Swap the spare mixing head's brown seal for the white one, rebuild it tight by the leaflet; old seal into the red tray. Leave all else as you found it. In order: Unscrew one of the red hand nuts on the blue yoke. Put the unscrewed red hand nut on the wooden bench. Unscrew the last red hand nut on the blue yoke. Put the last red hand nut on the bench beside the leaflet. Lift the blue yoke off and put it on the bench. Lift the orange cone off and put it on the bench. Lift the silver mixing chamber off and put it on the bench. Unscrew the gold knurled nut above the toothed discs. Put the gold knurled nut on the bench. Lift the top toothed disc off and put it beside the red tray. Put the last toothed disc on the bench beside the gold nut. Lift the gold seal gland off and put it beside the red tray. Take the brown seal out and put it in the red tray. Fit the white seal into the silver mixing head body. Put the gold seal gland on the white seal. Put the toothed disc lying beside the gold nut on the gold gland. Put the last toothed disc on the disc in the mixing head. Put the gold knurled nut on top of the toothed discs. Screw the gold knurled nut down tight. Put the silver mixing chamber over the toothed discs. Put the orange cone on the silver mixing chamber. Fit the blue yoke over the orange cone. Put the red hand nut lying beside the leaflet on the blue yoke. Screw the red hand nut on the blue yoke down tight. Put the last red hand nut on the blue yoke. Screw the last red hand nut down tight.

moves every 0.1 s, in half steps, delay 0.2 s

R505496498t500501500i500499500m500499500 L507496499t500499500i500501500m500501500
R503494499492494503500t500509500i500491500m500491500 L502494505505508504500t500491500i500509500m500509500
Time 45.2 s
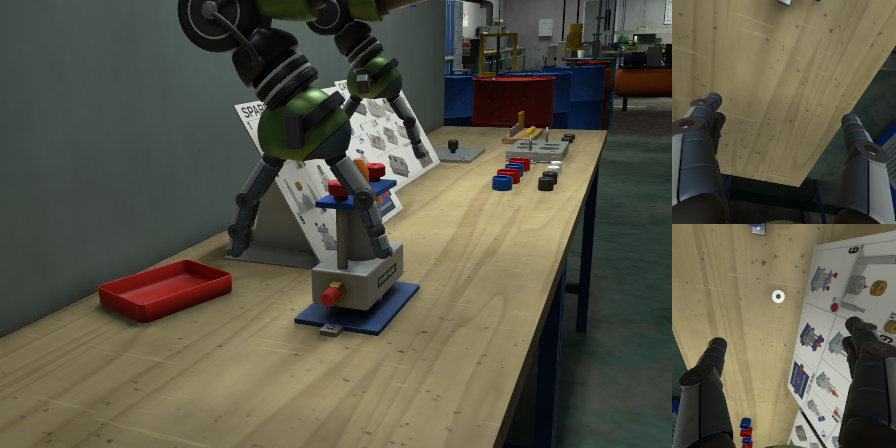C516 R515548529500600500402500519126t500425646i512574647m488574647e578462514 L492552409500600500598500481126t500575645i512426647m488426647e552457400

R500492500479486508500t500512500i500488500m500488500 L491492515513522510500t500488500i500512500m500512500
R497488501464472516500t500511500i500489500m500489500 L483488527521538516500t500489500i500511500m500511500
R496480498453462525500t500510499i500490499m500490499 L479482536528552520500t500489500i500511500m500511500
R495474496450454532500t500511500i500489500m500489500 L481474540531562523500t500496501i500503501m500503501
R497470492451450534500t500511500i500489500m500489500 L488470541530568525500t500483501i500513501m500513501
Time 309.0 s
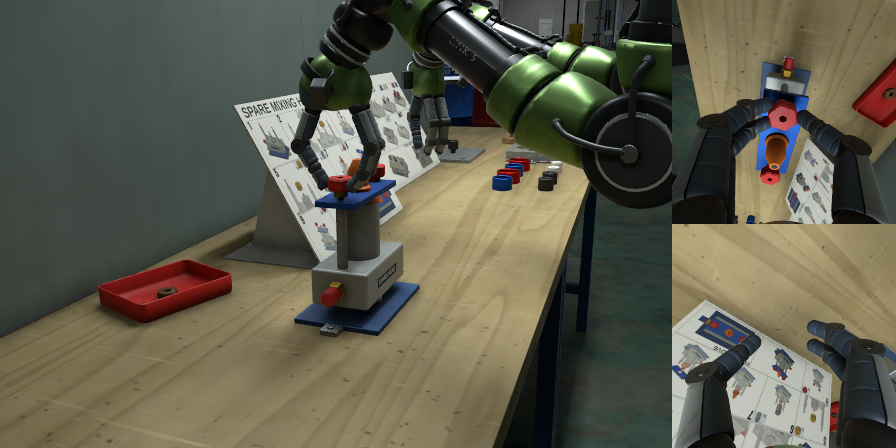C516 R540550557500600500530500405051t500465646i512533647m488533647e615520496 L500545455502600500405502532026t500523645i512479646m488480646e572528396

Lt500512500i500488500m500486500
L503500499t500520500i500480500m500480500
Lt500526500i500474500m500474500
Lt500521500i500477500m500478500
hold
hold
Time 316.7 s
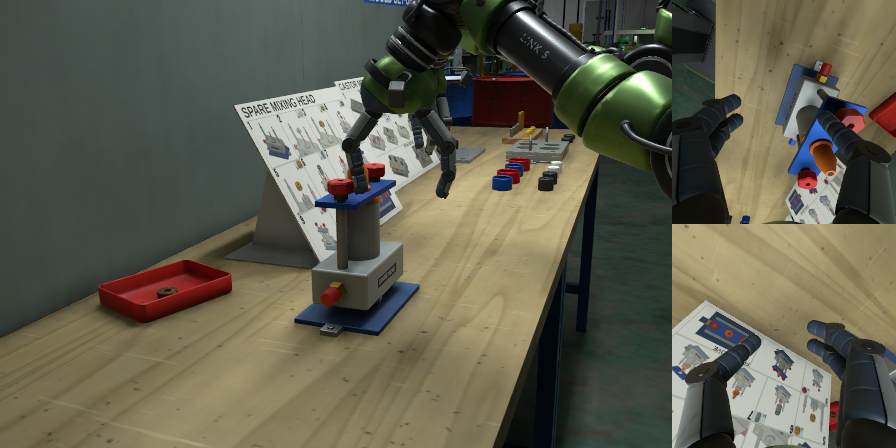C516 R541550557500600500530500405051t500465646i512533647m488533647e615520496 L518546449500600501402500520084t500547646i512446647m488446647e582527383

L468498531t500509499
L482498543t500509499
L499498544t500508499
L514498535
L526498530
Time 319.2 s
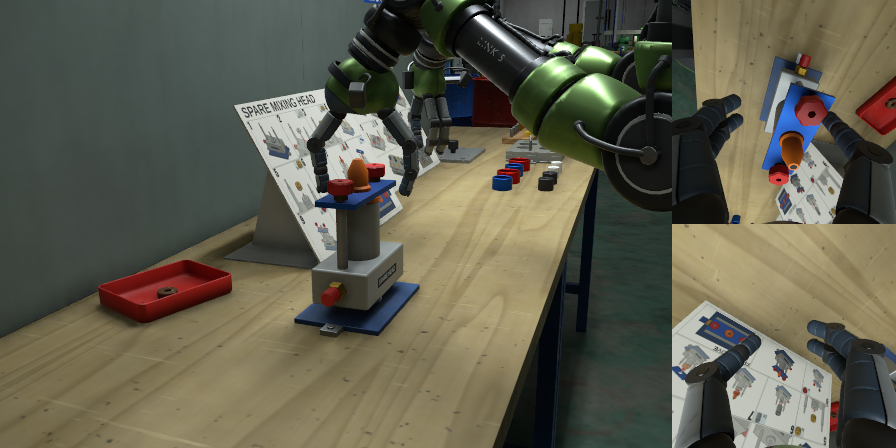C516 R541550558500600500530500405051t500465646i512533647m488533647e615520496 L507546453500600500402500519089t500552646i512446647m488446647e576528391

L519498525
L505498537
L506498545
L517498548t500497501
L523498546t500494501
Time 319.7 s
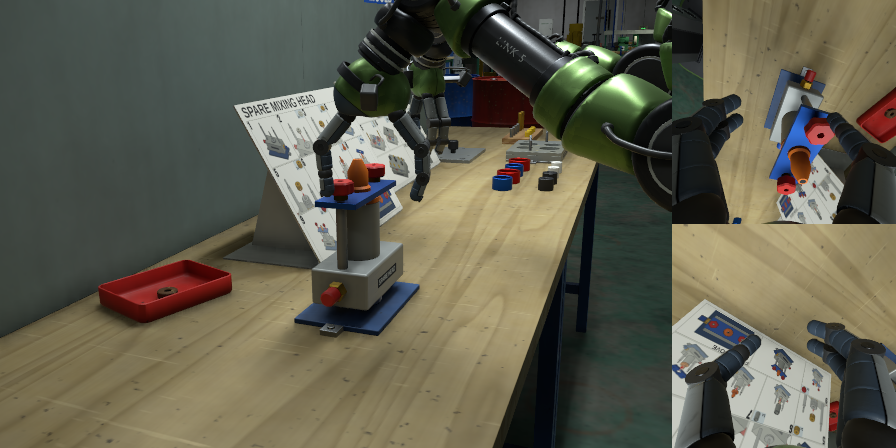C516 R540550557500600500530500405051t500465646i512533647m488533647e615520496 L510547449500600500402500518095t500558645i512446647m488446647e579527387

L506498538t500491502
L479498521t500489502
L463498472t500492501
L467500425t500499500
L499500422t500503499
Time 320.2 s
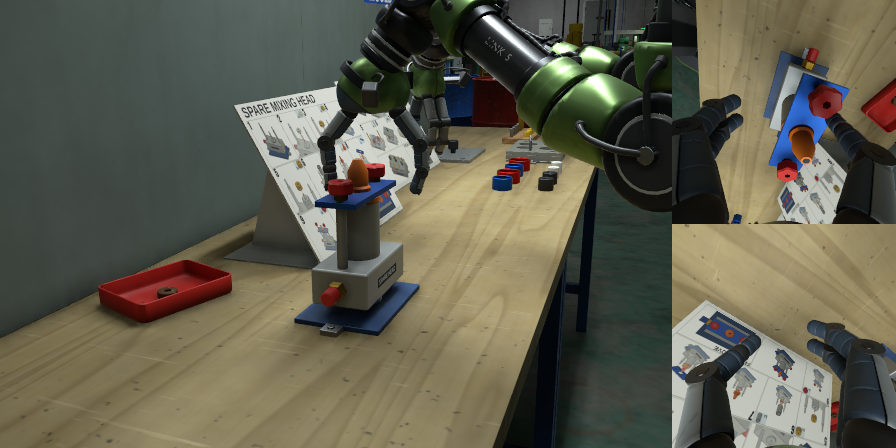C516 R541550558500600500530500405051t500465646i512533647m488533647e615520496 L511546458500600500402500519091t500554646i512446647m488446647e575528392

L530500454
L534498498
L519498525
L505500537
L506498545
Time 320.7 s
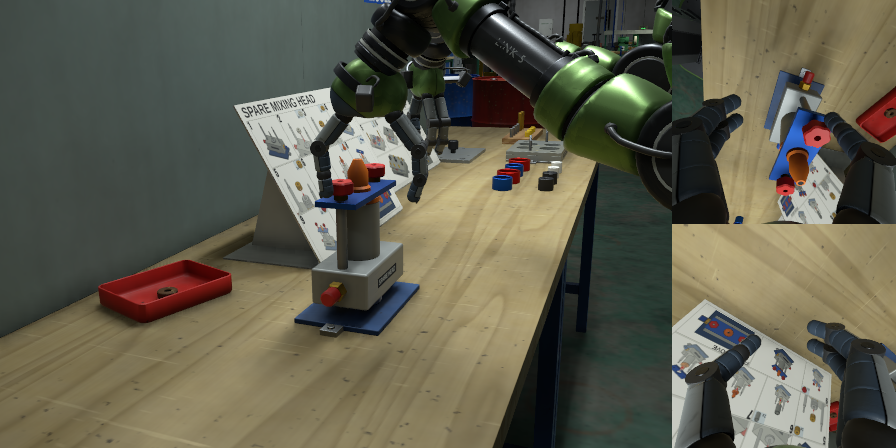C516 R540550557500600500530500405051t500465646i512533647m488533647e615520496 L510547447500600501402500519092t500555645i512446647m488446647e581527386

L517498550t500497501
L524498549
L515498538t500491502
L499498526t500489502
L490498513t500492501
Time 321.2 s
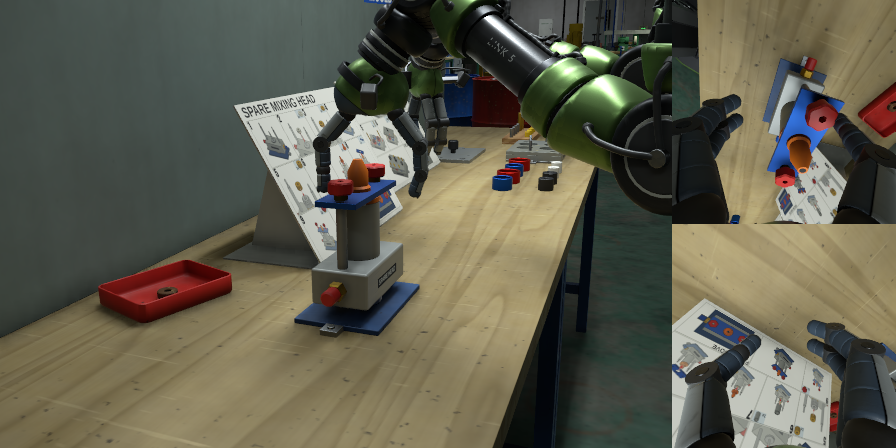C516 R540551557501600500530500405051t500465646i512533647m488533647e615520496 L511547455500600500402500518099t500562644i512446647m488446647e577528390

L491498505t500499500
Lt500502499
Lt500503499
hold
L500498500500498500500t500496500i500504500m500504500
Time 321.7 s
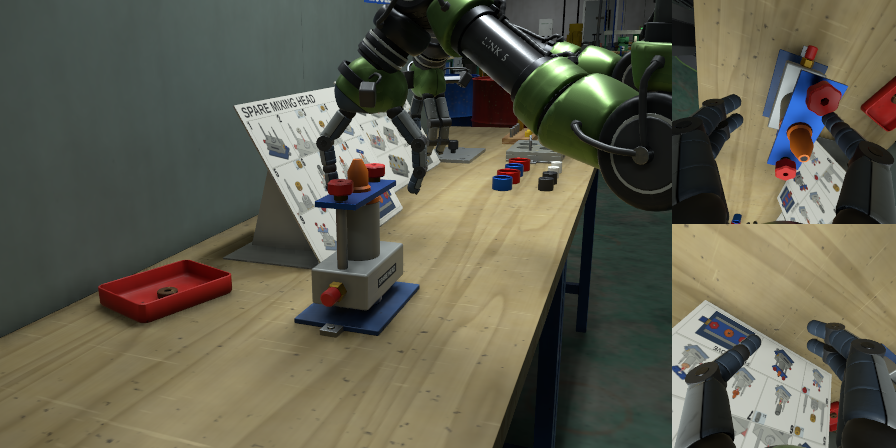C516 R540550557500600500530500405051t500465646i512533647m488533647e615520496 L510546459500600500402500519090t500553646i512446647m488446647e575528393

L495498496500486500500t500495500i500505500
L486498491500472500500t500495500m500504500
L480498491500460500500t500495500i500505500m500505500
L478500490500456500500t500495500i500505500
L476498489500454500500t500499500i500505500m500505500
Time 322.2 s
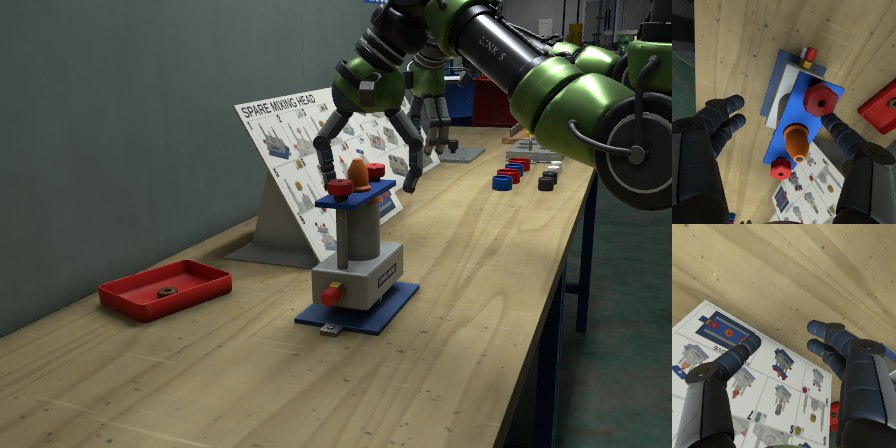C516 R540550557500600500530500405051t500465646i512533647m488533647e615520496 L509546458500600500401500513084t500550645i512450647m488449647e574528394

L477498487500452500500t500501500i500505500m500505500
L477498487500452500500i500505500m500505500
L479498488500454500500i500505500m500505500
L481498489500458500500i500505500m500505500
L482496492500464500500i500505500m500505500
